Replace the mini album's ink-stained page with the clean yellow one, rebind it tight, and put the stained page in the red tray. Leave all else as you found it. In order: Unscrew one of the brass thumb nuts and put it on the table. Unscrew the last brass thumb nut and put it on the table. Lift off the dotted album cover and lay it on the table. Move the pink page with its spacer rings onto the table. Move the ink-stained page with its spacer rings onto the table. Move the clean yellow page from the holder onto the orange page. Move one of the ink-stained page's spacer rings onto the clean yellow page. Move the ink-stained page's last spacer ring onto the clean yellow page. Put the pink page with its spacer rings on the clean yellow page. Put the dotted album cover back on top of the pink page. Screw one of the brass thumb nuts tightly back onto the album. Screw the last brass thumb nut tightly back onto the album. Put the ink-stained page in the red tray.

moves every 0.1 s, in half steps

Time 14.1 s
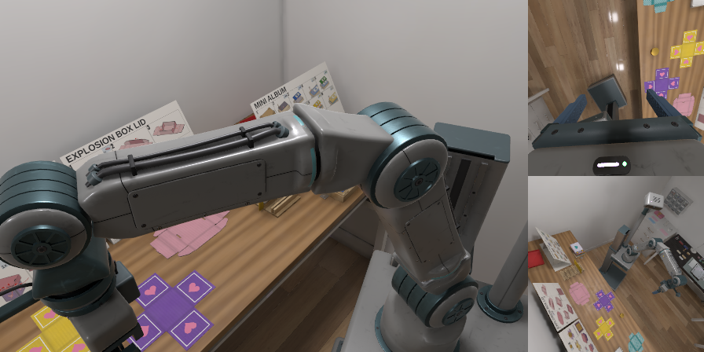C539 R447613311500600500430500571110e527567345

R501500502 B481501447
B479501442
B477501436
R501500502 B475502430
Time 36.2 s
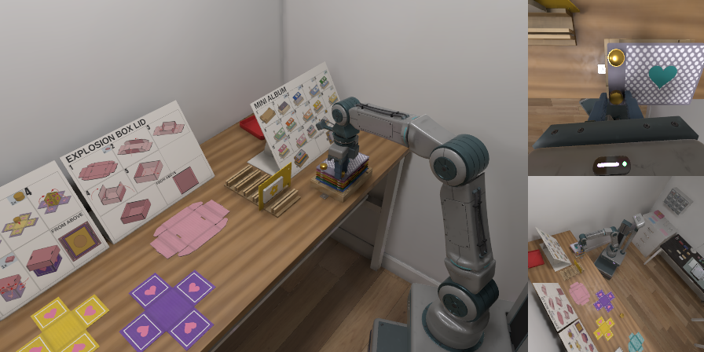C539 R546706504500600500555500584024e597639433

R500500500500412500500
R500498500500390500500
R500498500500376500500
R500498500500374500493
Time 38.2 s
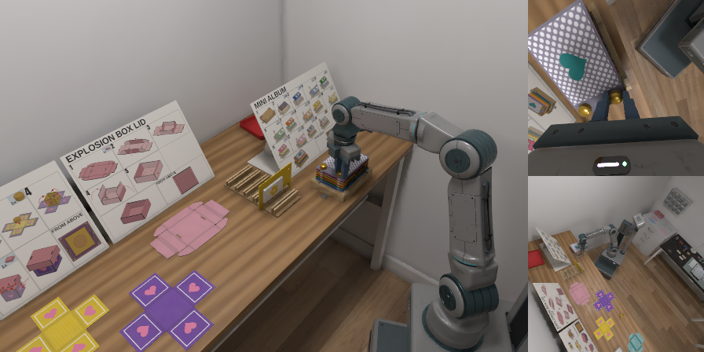C539 R546706504500600500556500417024e604639439

R500500500502374499500
R500500500502374501500e515504510
R500500500501372502500
R500498500500376500500
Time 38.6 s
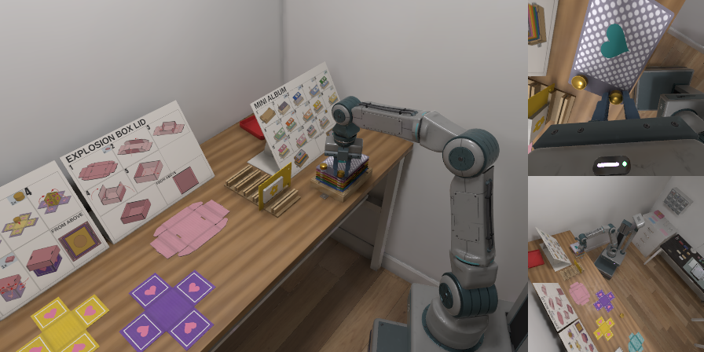C539 R546706504500600500600500490024e607640441

R500500500500398500500
R500500500501428502512
R500500500500482500500
R500500500500536500500
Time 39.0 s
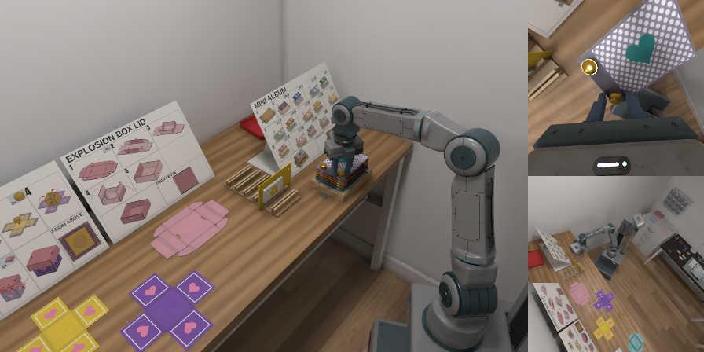C539 R546706504500600500597500525036e608640442

R500500500500584500500
R500498500500610500500
R500498500500624500500
R500500500500626500500
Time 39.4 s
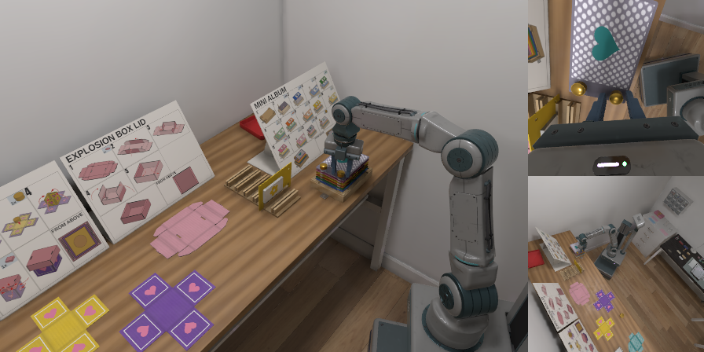C539 R546705504500600500587500451036e606640440

R502500499498628501500
R500500500498628501500
R500500500498628501500e495498497
R500500500500626500500
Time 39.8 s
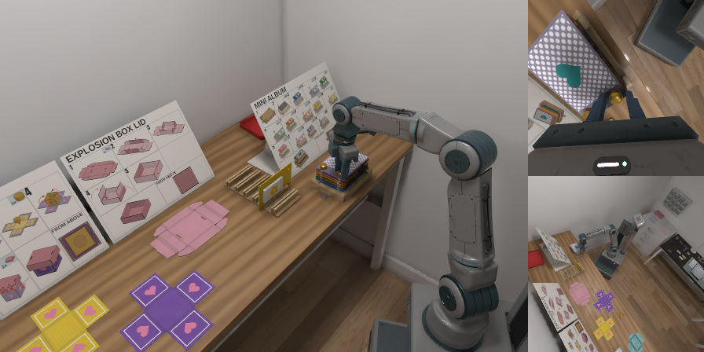C539 R546706504499600500517500401036e604639438

R500500500499626498500
R498500499498626501500
R500500500498626501500
R502500501500628500500
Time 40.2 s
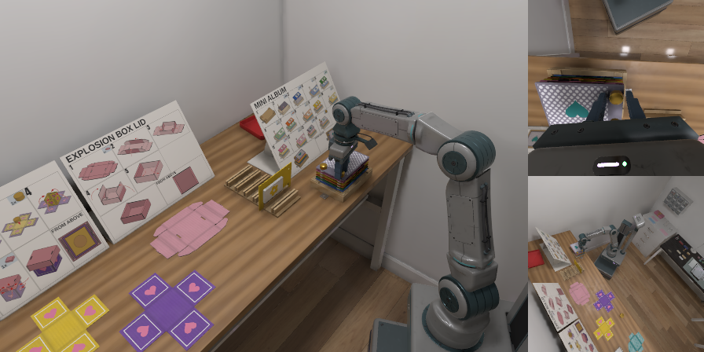C539 R546706504500600500435500424036e603639437

R500498500500628500500
R500498500500626500500
R500500500498626501500
R498500501498626501500
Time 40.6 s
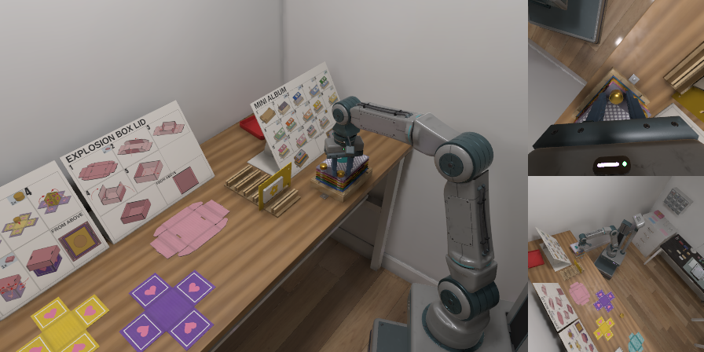C539 R546706504500600500400500502036e601639436

R500500500498628501500
R500500500500628500500e499500498
R500500500500628500500
R502500499500626500500
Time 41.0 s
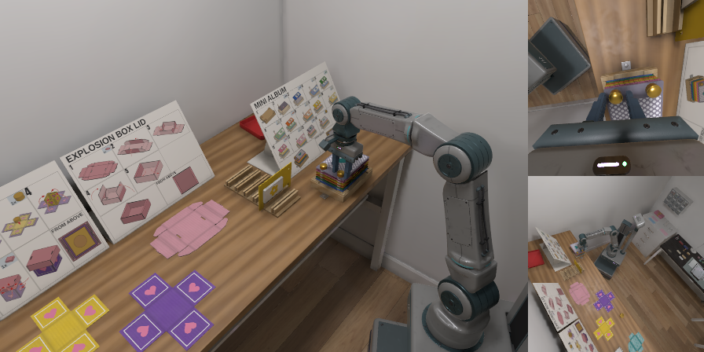C539 R546706504500600500439500579036e600639435

R499498498500626500500
R500500500500626500500
R501500502498628501500
R500500500498624501500
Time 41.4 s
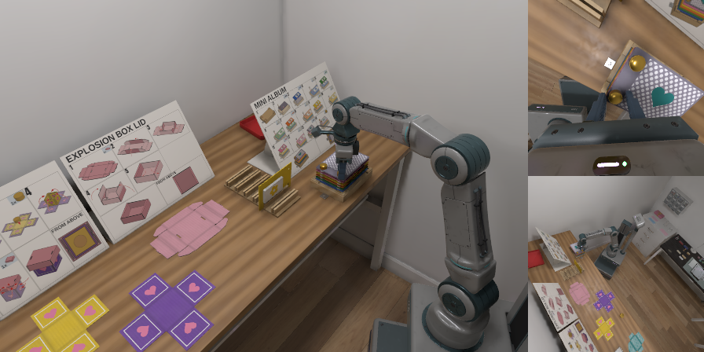C539 R546706504500600499523501597036e598639434

R500500500500602500500
R500500500500574500500
R500500500500542500500
hold
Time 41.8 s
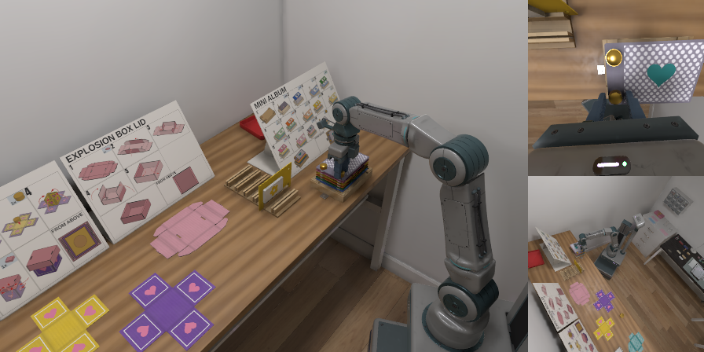C539 R546706504500600500563500577036e597639433

hold
hold
R500500500500474500482
R500500500500446500500
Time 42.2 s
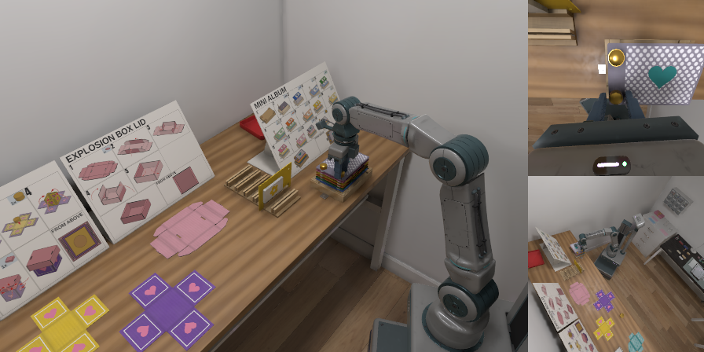C539 R546706504500600500554500584024e597639433

R502500501502414499500
R502500501502390499500
R502500501500376500500
R500500500500372500494e513500509
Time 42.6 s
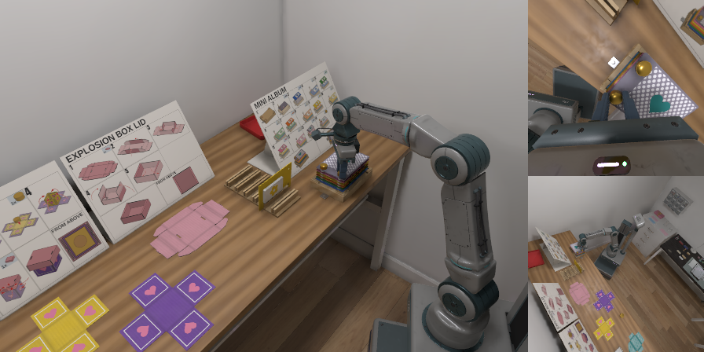C539 R546706504500600500492500600024e598639434

R500500500500372500500
R500500500500374500500
R498500501502374499500
R498500501502372499500
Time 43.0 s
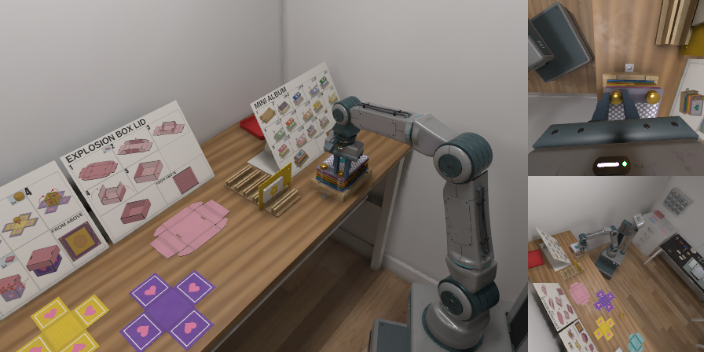C539 R546705504500600500412500548024e600639435

R498500501500372500500
R500500500500374500500
R500500500500374500500
R500500500500372500500
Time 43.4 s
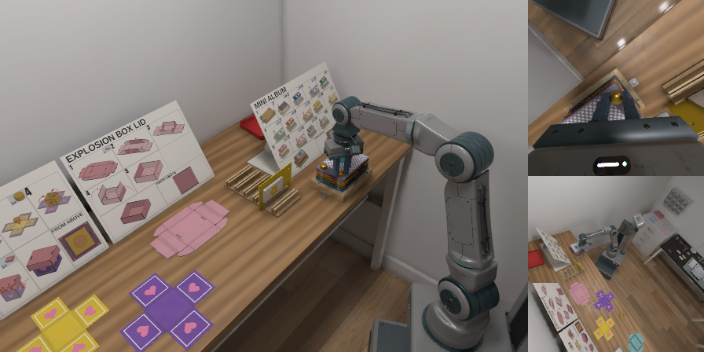C539 R546705504500600500407500462024e601639436

R500500500500372500500
R500500500500372500500e513500509
R500500500500374500500
R500500500500374500500
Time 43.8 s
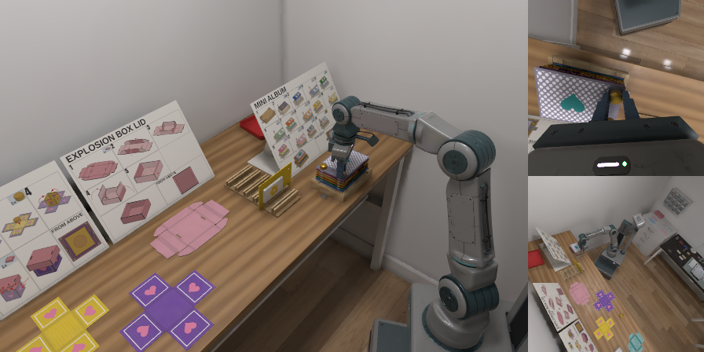C539 R546705504500600500471500404024e603639438

R500500500502374501500
R500500500502372501500
R500500500502372499500
R500500500502372499500
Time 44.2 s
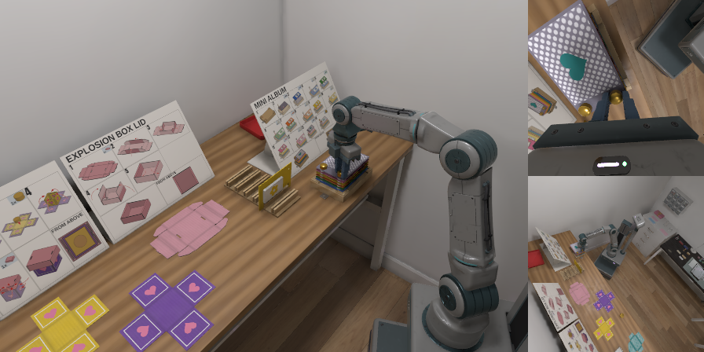C539 R546705504500600500556500417024e604639439

R500500500500374500500e514504513
R500500500500374500500
R500500500500372500500
R500500500502376499500
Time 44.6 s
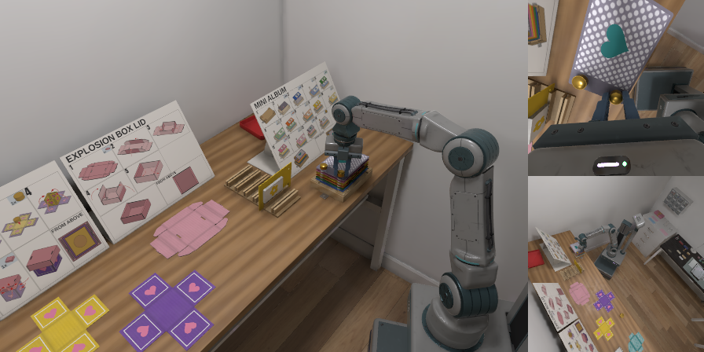C539 R546705504500600500600500491024e607640441

R500500500500398500500
R500500500500428500513
R500500500500482500500
R500500500500532500500
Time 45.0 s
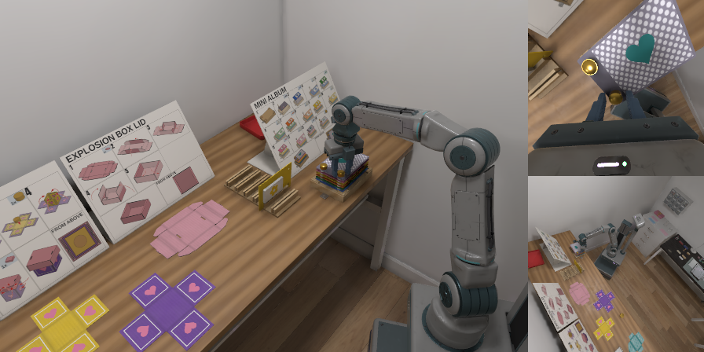C539 R546705504500600500597500526037e608640442

R500500500500578500500
R500500500500606500500
R499500498500618500500
R500500500500620500500
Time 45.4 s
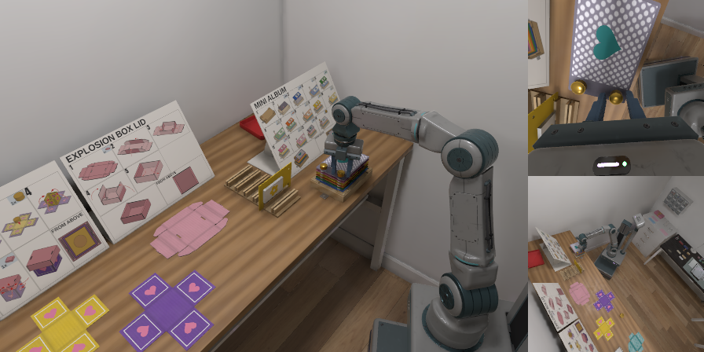C539 R546705504500600500590500455037e606639440

R500498500500620500500e495500495
R500498500500620500500
R501500502498620501500
R500500500498620501500
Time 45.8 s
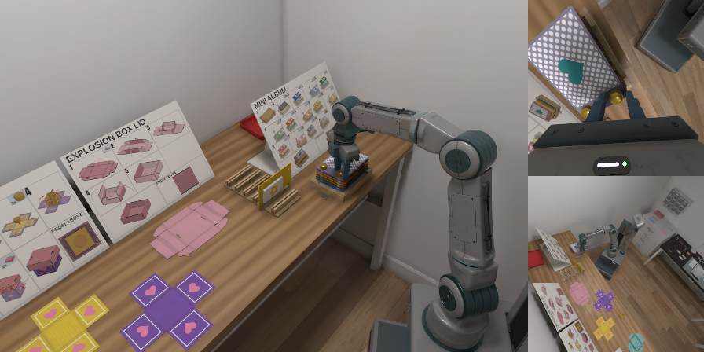C539 R546705504500600500537500407037e605639439

R500500500500620500500
R500500500500620500500
R500500500500620500500
R500500500498620501500
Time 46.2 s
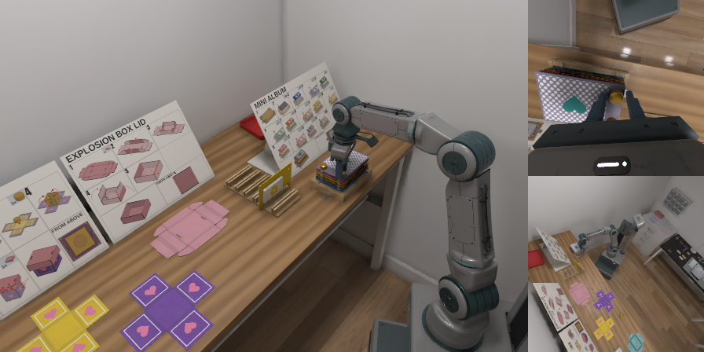C539 R546705504500600500446500416037e603639437

R499500498498620501500
R500500500500620500500
R500500500500620500500
R500498500500620500500e498498499
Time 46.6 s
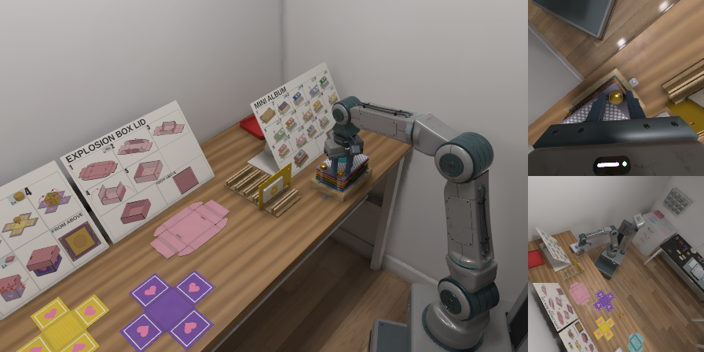C539 R546705504500600500401500484037e601639436

R500500500498620501500
R500500500500616500500
R500500500500596500500
R500498500500570500500
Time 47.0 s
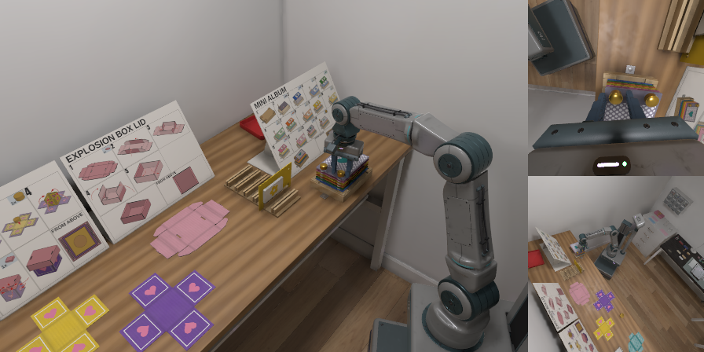C539 R546705504500600500416500554037e600639435

R500500500500540500500
hold
R500500500
hold
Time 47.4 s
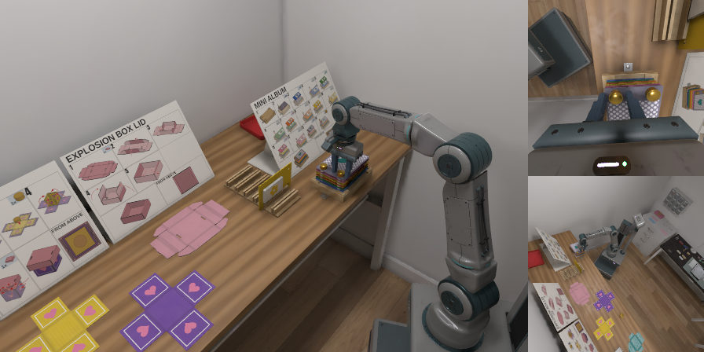C539 R546705504500600500423500563037e599639435

hold
R500500500500476500481
R500500500500450500500
R500500500500418500500
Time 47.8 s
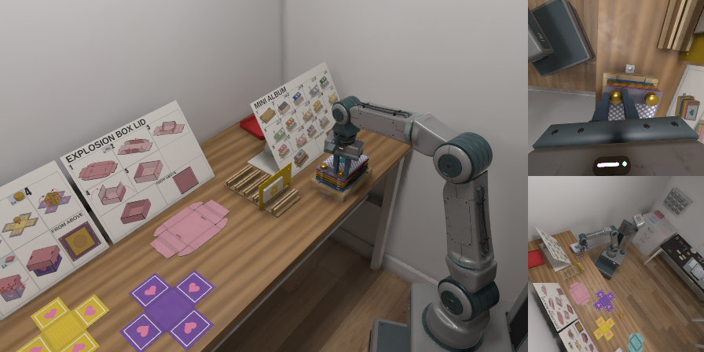C539 R546705504500600500411500545023e600639435

R500500500500394500500
R500500500500382500500
R500500500500380500500
R500500500500380500500
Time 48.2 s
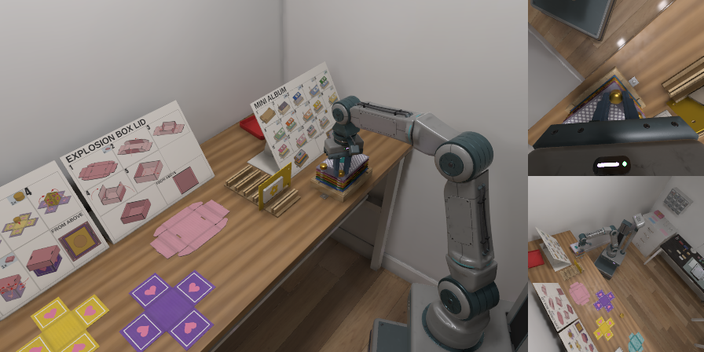C539 R546705504500600500406500466023e601639436

R500500500500380500500e513502509
R502500499500380500500
R502500499500380500500
R500500500500380500500
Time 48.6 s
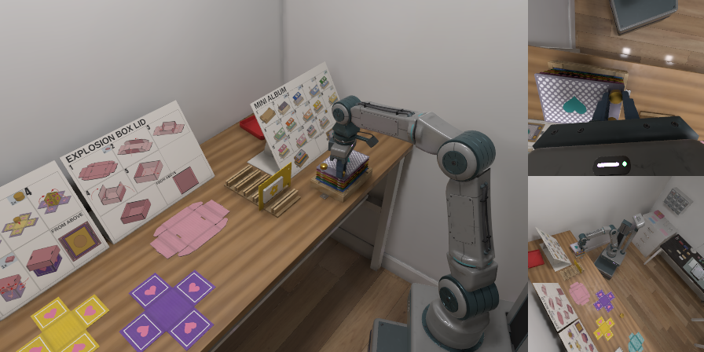C539 R546705504500600500463500407023e603639438

R500500500500380500500
R500500500502380501500
R500500500502380501500
R501500502500380500500
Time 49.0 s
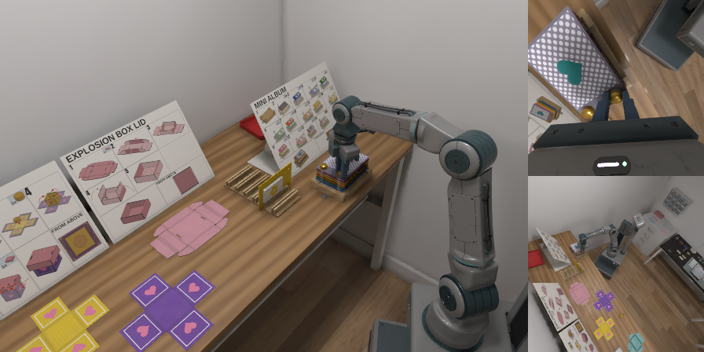C539 R546705504500600500544500410023e604639438

R501500502502380499500
R501500502502380501500e515502510
R500500500502380501500
R500500500500380500500
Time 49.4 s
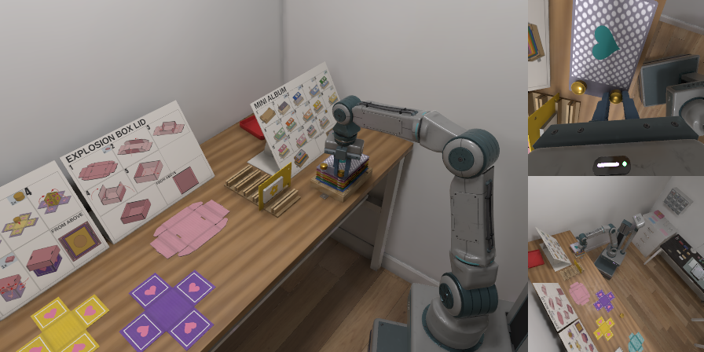C539 R546705504500600500596500472023e607639441

R498500501500384500500
R500500500500404500500
R500500500501428502500
R500496500500460500500
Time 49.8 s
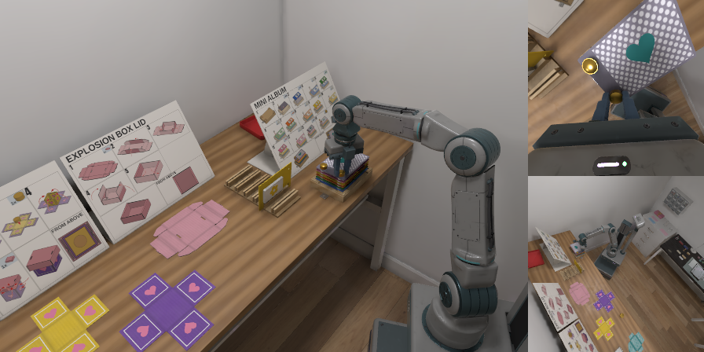C539 R546705504500600500594501533023e608640442

R500494500
R498494501500498500500
hold
R500498500
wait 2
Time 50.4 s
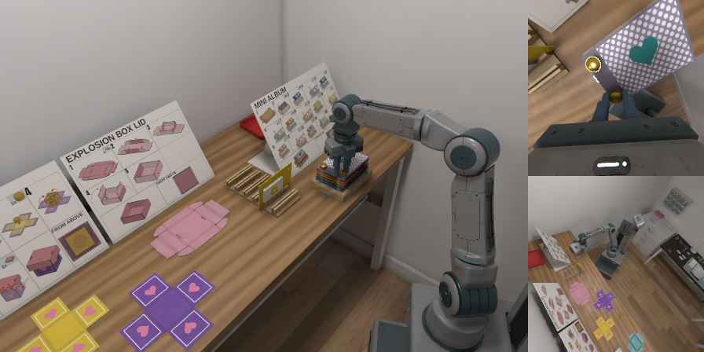C539 R546704504500600500593500536023e608640442

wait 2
R500490500500502500500
R499480498500508500500
R494482493500528500500
R486490487500552500500
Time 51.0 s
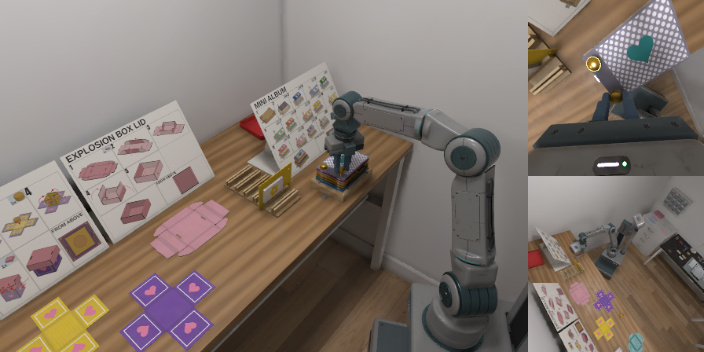C539 R546701504500600500596500528023e608640442

R480500481500582500500
R477502475500602500500
R474504474500614500500
R472502475500616500500
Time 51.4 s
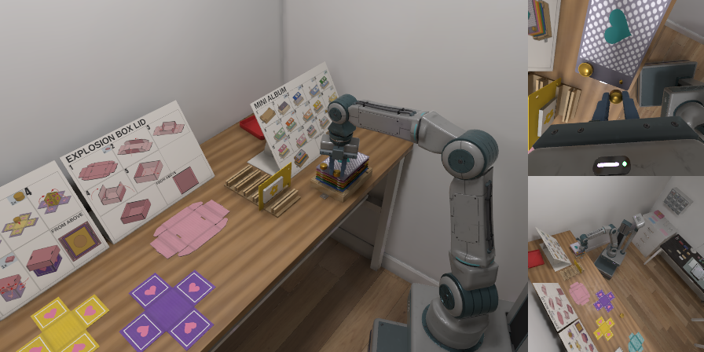C539 R541702499499600500593501464023e605639438

R474502474498616501500
R474502472498616501500
R474504472498618501500
R472504473498618499500e490500494
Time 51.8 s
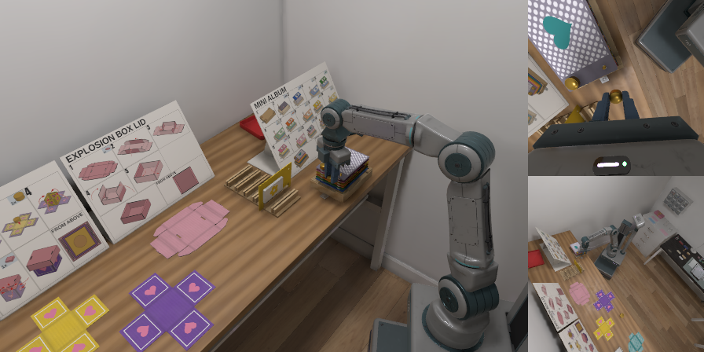C539 R536702494499600500537500407023e602638435

R474504474498618499500
R475504476500616500500
R475508476500608500500
R477516477500594500500
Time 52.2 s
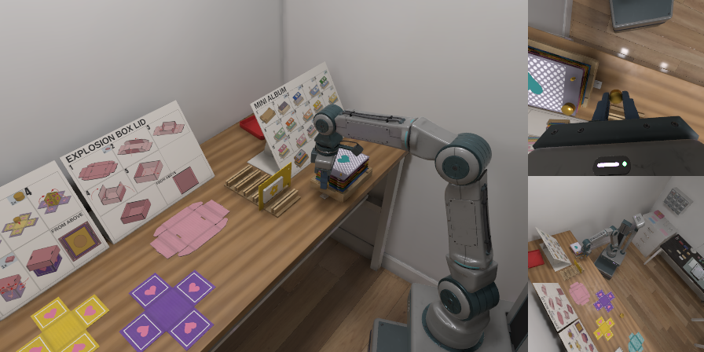C539 R531703489500600500460500408023e599638434

R486534485498564501500
R493550491498534501500
R498564499500514500500
R498572499
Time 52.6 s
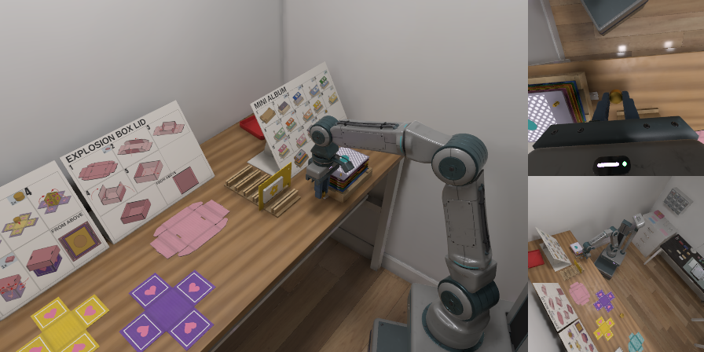C539 R529713487500600500433500425023e597639434

R499572498
R502566501
R501548502
R500530500
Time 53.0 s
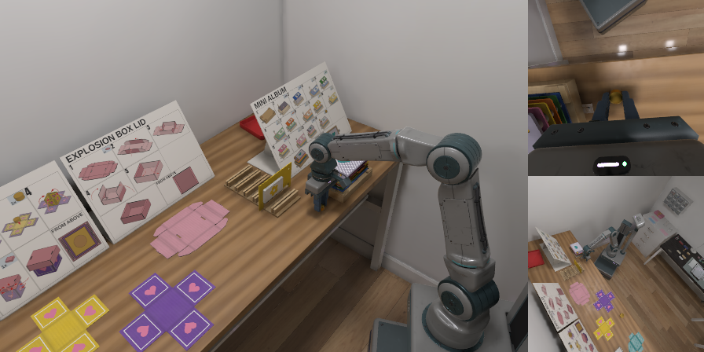C539 R529726487500600500433500426023e596640437

R500512500
R500504500500500500514
hold
hold
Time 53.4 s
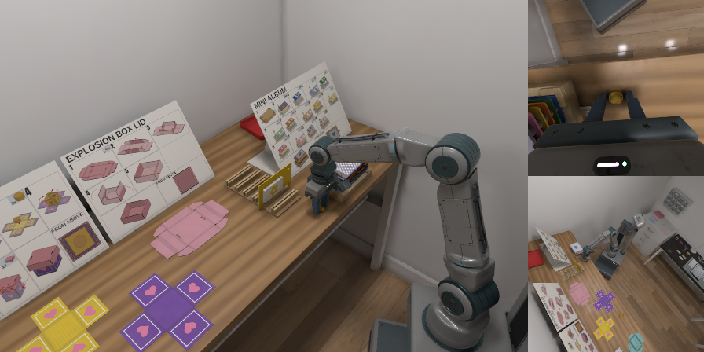C539 R529727487500600500433500426037e595640437

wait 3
R502488499
R502472499
R500444500
R500420500
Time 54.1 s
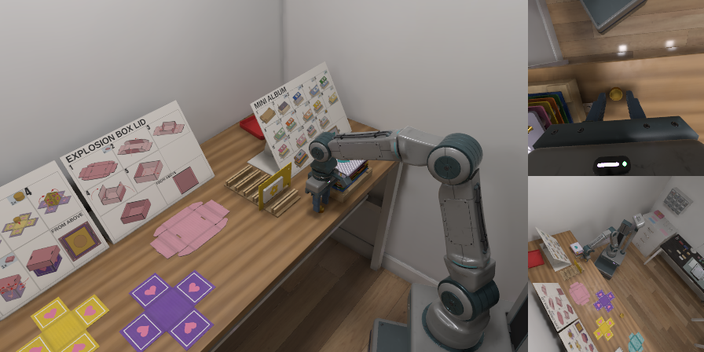C539 R529722487500600500433500426037e596639435

R500404500
R501402502500504500500
R500416508500520500500
R502438514500542500500e502502506
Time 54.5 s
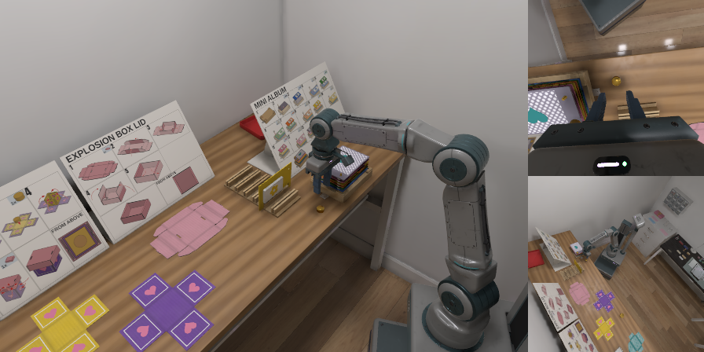C539 R529703487500600500429500429037e598638432

R504468522498572501500
R507488531498594501500
R506498536500606500500
R506500536500610500500
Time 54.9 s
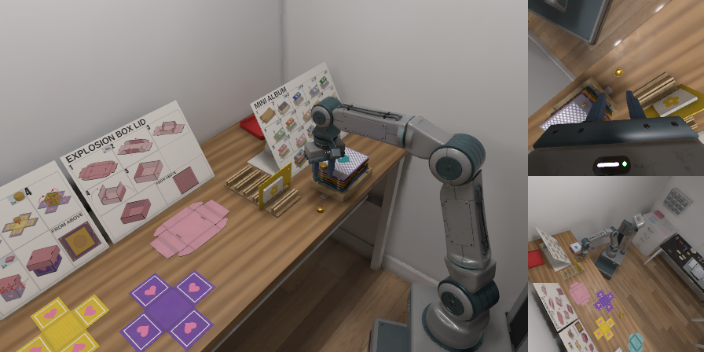C539 R530699493500600500402500481037e596639435

R506502536500612500500
R506502536500612500500
R506502536500612500500
R506502536498612501500
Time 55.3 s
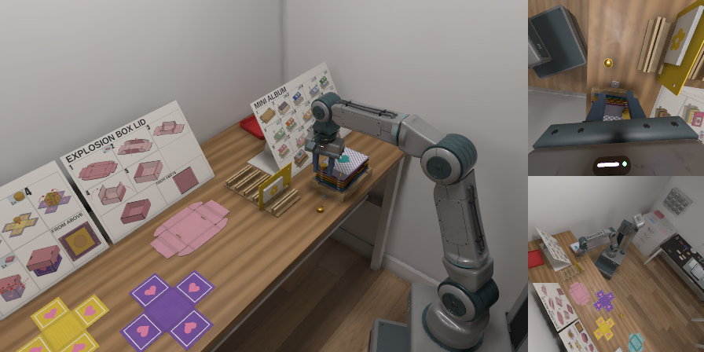C539 R531699500500600500417500556037e593641438

R508500537500612500500
R506500538500612500500e489510520
R506500536500612500500
R508502537500610500500
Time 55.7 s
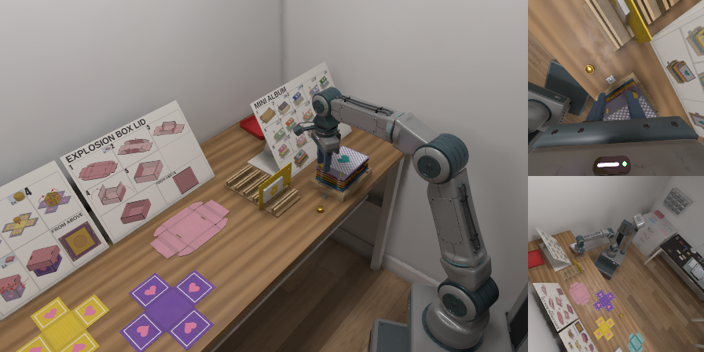C539 R532699506500600500471500596037e590643441

R506502536500610500500
R505504534500606500500
R504516528500588500500
R503528520500564500500
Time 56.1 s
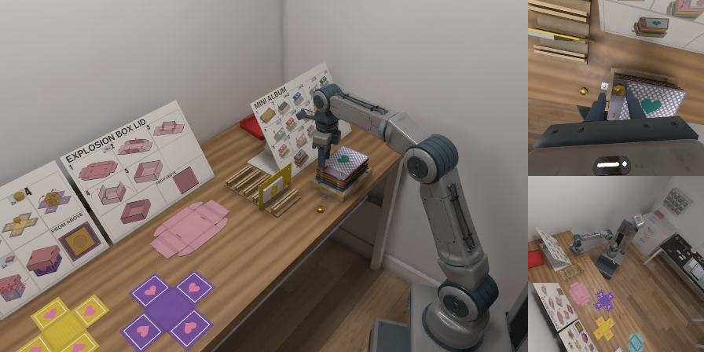C539 R533700514500600500550500587037e586646444

R503534512500536500500
R502530506
R500518500
R499506498502500501474
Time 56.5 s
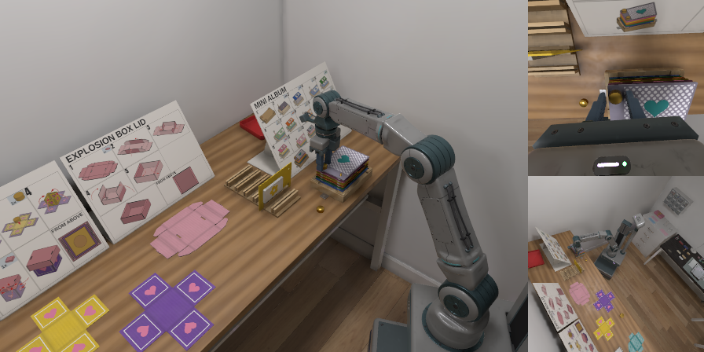C539 R534706516500600499563500578037e585646445

hold
R500498500500500500500
hold
hold
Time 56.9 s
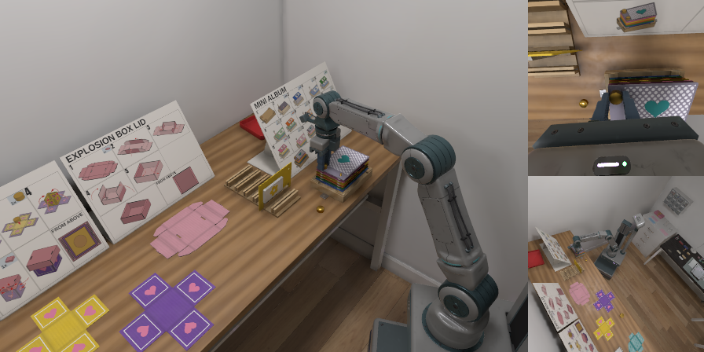C539 R533706516500600500563500578024e585646445

hold
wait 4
R502498499500476500500
R502498499500446500500
R500498500502412499500
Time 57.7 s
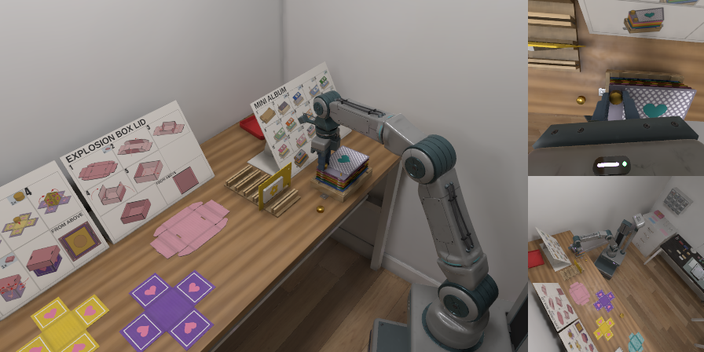C539 R534706516500600500549501587024e586646445

R500498500502390499500
R500498500502376499500e518500514
R500498500500372500500
R501498502500372500500
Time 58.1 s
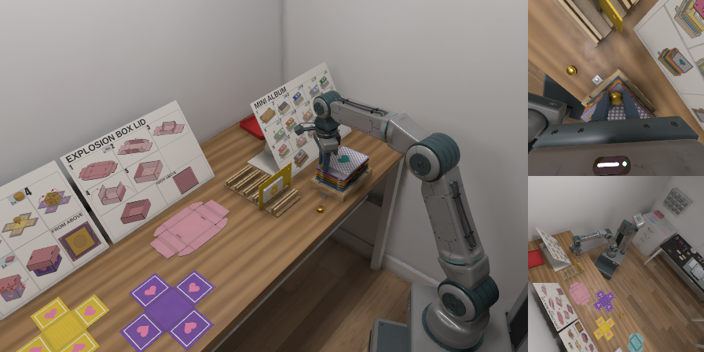C539 R534706516500600500470500595024e589646447

R500498500502374499500
R500498500502374499500
R500498500500374500500
R500498500500372500500
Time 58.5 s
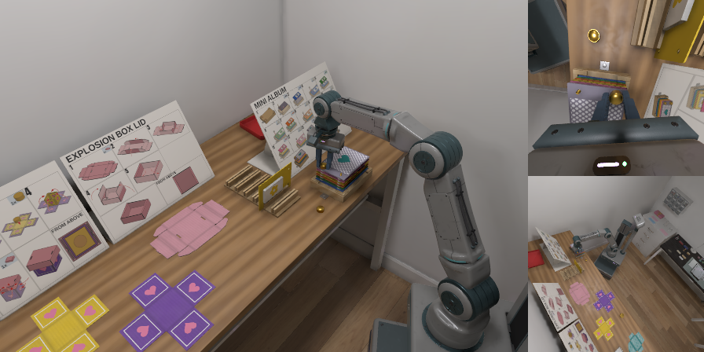C539 R534706516500600500407500538024e591646449

R500498500500372500500e519502516
R502498499502374499500
R500500500502374499500
R500500500500372500500
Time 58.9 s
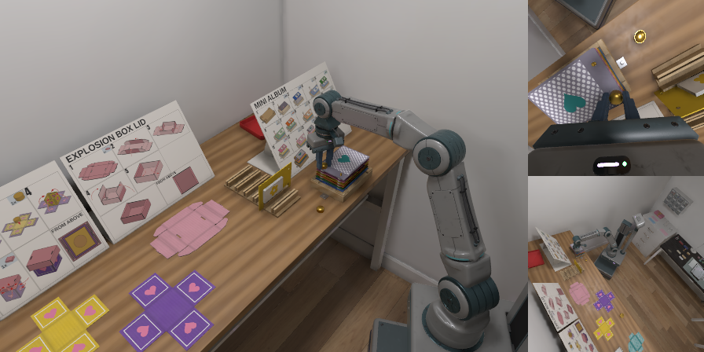C539 R534706516500600500412500452024e594647452

R500498500500372500500
R500498500500374500500
R501498498500374500500e519506516
R500500500502372499500
